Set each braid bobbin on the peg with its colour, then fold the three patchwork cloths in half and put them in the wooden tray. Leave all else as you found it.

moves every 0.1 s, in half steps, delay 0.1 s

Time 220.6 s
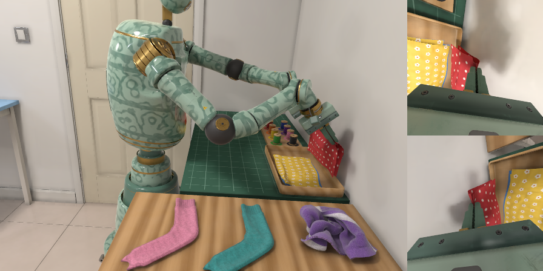C522 R613594474564577497424564504002e515576451 L616594520564577497577436497002e539551581

hold
hold
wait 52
R498502500 L498502500
R496506500 L496506500
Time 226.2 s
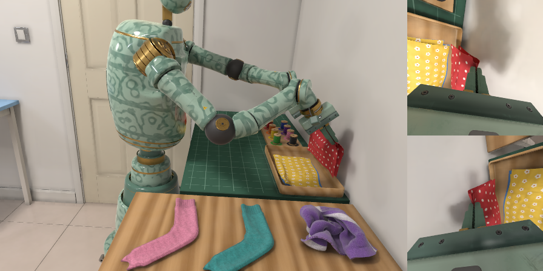C522 R613594474564577497424564504002e515576451 L616594520564577497577436497002e539551581

R494512500 L492510500
R492516500 L490514500
R490518500 L488520499
R488520499 L488522501
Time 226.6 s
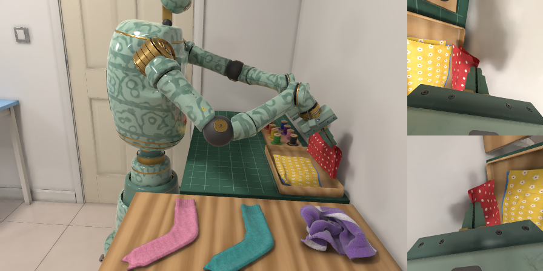C522 R612597474564577497424564503002e513578450 L614597520564577497577436497002e538552582

R486522501 L486522501
R484522501 L484522501
R482520501 L482520501
R480518501 L480518501
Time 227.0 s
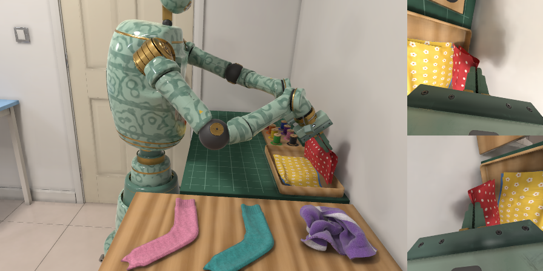C522 R609602474564577497424564503002e510580449 L611602520564577497577436497002e538556583

R478516501 L478516501
R476516501 L478514503
R476514501 L476514501
R478514501 L476516501
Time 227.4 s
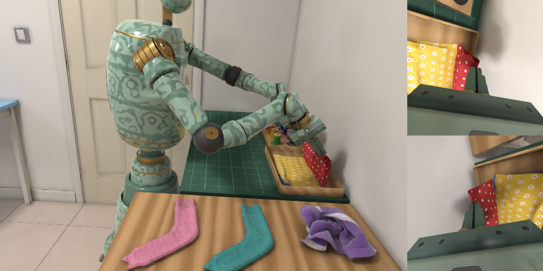C522 R605605474564576497424564504002e506582447 L607605520564577497576436497002e537559586

R478514501 L476516501
R476514503 L478514503
R476516501 L476516503e499508512
R478516501 L478514501
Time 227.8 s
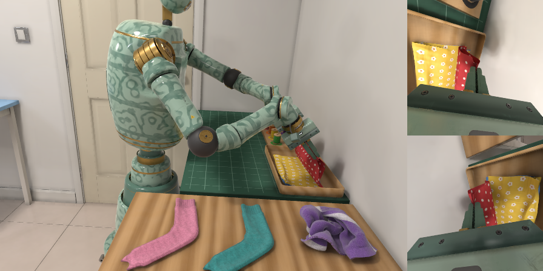C522 R600609475564576497424564504002e502585445 L602609521564577497577436497002e537563588

R478516501 L478514501
R478514503 L478516501
R476516501 L478516503
R478516501 L476516501
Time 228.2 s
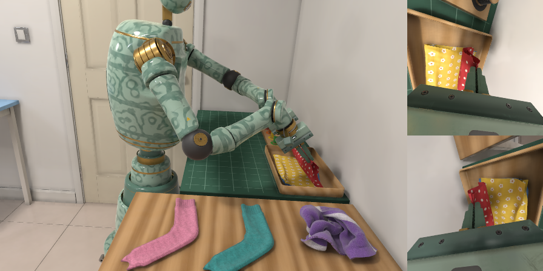C522 R595612475564576497424564504002e498586444 L598612521564577497576436496002e536565590

R478516501 L476516501
R478516503 L478516501
R476516503 L478516501
R478516501 L478516501
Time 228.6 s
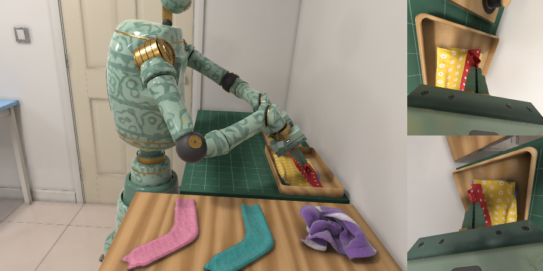C522 R591616475564577497424564504002e494588442 L593616521564577497577436497002e535568591

R478516501 L478516501
R478516501 L478518501
R478518501 L478518503
R480518501 L478518501
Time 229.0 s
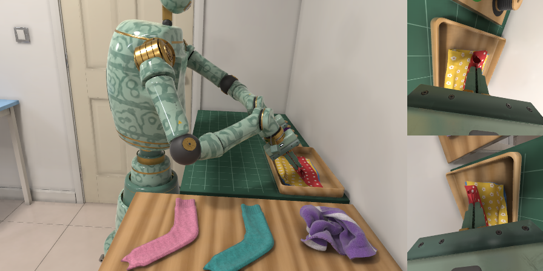C522 R586619475564576497424564504002e490589441 L589619521564577497577436497002e533571592

R482516501 L482516501
R484512501 L486512501
R488510499 L488508501
R494506500e492506504 L492506500
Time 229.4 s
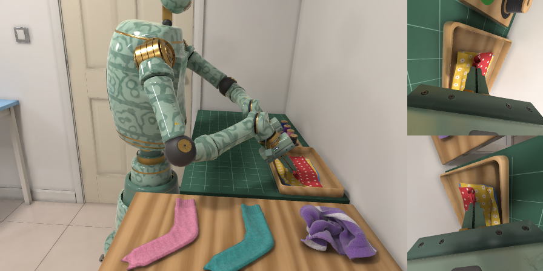C522 R583623475564577497424564504002e486590440 L585623521564577497577436497002e532573593

R496502502 L496504500
R498500502
hold
hold
hold
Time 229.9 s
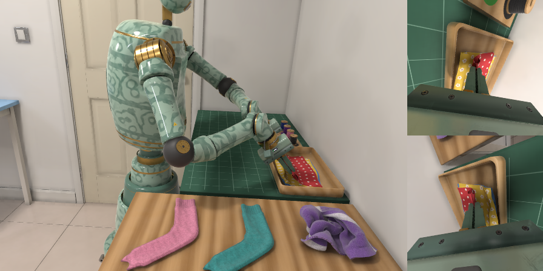C522 R582623475564577497424564503002e485591441 L584624521564577497577436497002e532574593

R496500500 L496498502
R494500500 L494498502
R494500500 L494500504
R494500500500500500512 L494500502500500500512
hold
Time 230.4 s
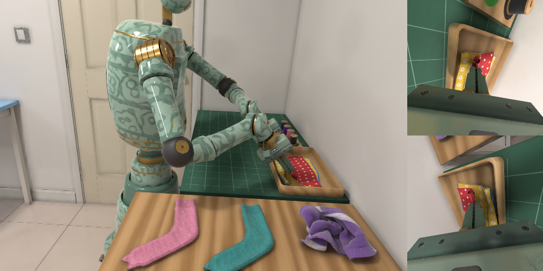C522 R581623475564577497424564504002e484591440 L584623522564577497577436496002e531574594

hold
hold
hold
hold
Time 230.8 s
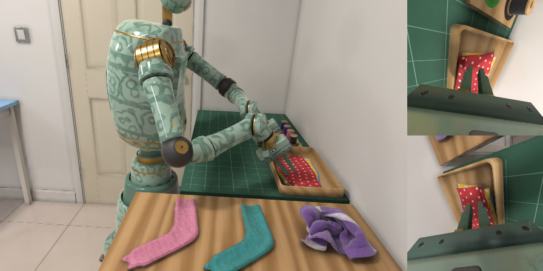C522 R581624475564577497423564504014e484591440 L583624522564577497577436496014e531574594

R498498502 L498498500
R496496502 L496496502
R494494502 L494494502
R492490500 L492490502
R490488500 L490486501
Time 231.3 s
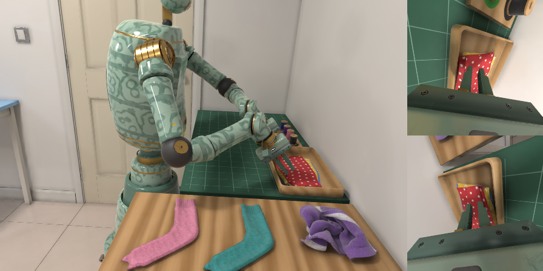C522 R580623476564577497424564504014e484591440 L582623522564577497577436496014e531574594

R486486501 L488484501
R484482501 L486484501
R484478501 L482480501e504496506
R482472501 L480474501
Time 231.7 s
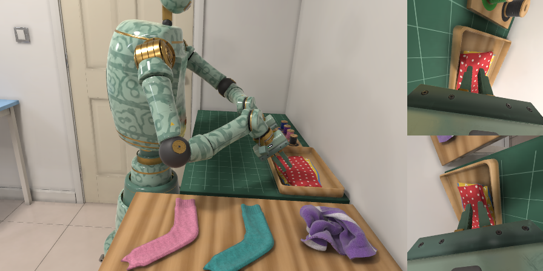C522 R577620476564577497424564504014e483590439 L580620522564577497577436496014e531575595

R478466501 L478466501
R474460501 L476460501
R474458501 L474458501
R476460501 L476460501
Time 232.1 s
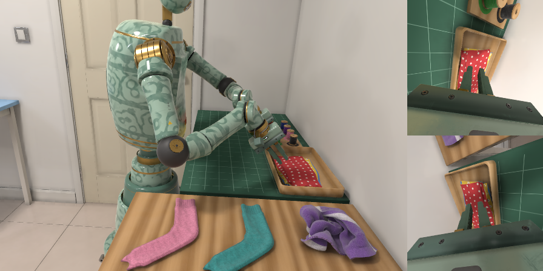C522 R573612476564577497424564504014e481589436 L575612522564577497577436496014e532574596

R482468501 L482466501
R488476501 L488474501
R494486502 L494486500
L498494500
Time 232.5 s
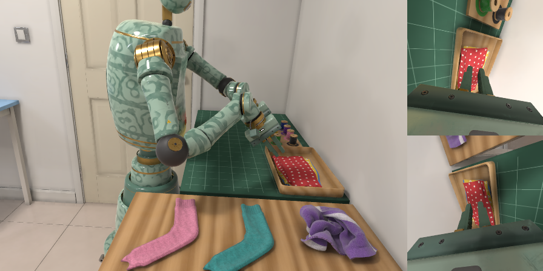C522 R569606476564577497424564504014e481587434 L572606522564577497577436496014e532574596

L500500500500500498500
hold
hold
R492496500500500502500 L492496508500500504500
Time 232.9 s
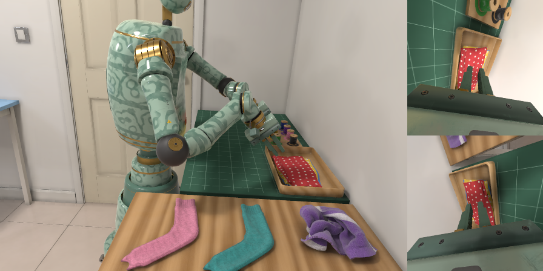C522 R569606476564577497423564504014e481587434 L572606522565576497576435496014e532574596

R484494501500500506540 L485494517500500508540
R474492501499500512540 L474492531499500512540
R466490502501500516540 L468490540501500514540e498508532
R456488502501500518540 L457488550501500518540e498506538
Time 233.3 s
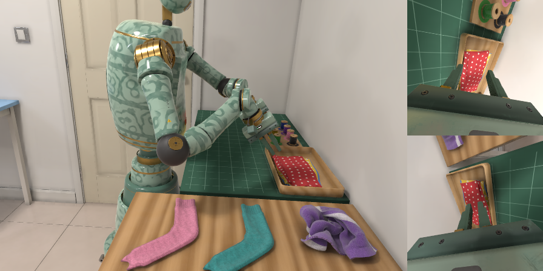C522 R566605476560580497420560504014e482586433 L568605527560580497580440496069e531576599

R448486503501500522540 L451486560501500522538
R446484503501500524540 L447484563503500524500
R446484503501500526540e517476483 L449484564503500526500e515474553
R444484503501500526529 L449484564503498526500e527450561
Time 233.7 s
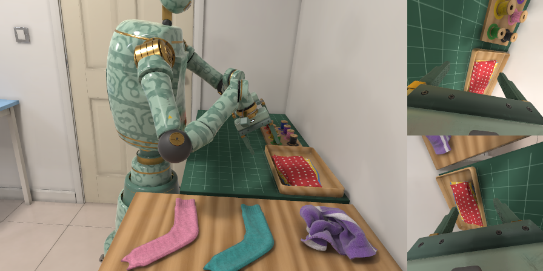C522 R555602477547588498412547504093e483583431 L558602539547588497588453496110e531577608

R446484503501500524500 L449486564503498524500e525448563
R450486502501500522500 L451486558503500522500e515458555
R456488502501500520500 L458488548503500520500e508468546
R470492503501500514500 L470490535501500516500e502478532
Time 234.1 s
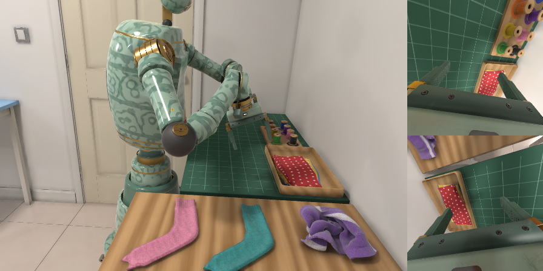C522 R544599477532595498405532504110e486575426 L548599551532595498595468495110e535568620

R480494501501500510500 L481494523501500512500e501486522
R488498499 L489496513
hold
hold
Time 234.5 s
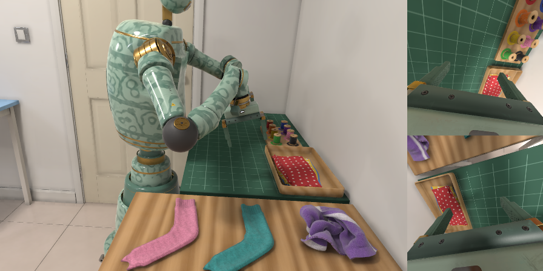C522 R541598477526597499404526505110e487571423 L544598555526597498597474495110e535565626

hold
hold
hold
hold
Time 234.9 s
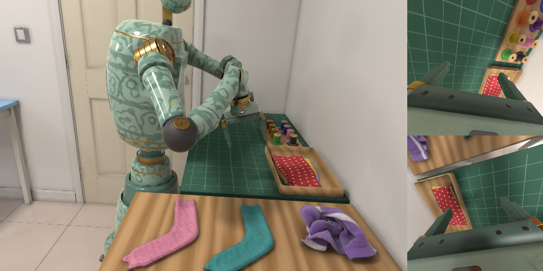C522 R541598477526597499404526505110e487571423 L544598555525597499597474495110e535564626

hold
hold
hold
hold
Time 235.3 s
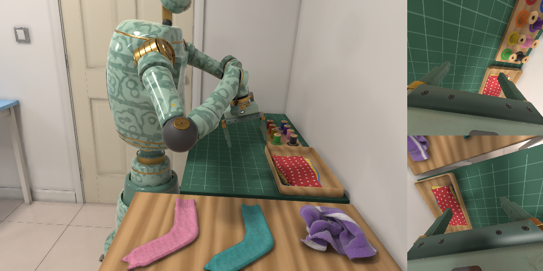C522 R541598477526597499404526505110e487571423 L544598555525597499597474495110e535564626

done
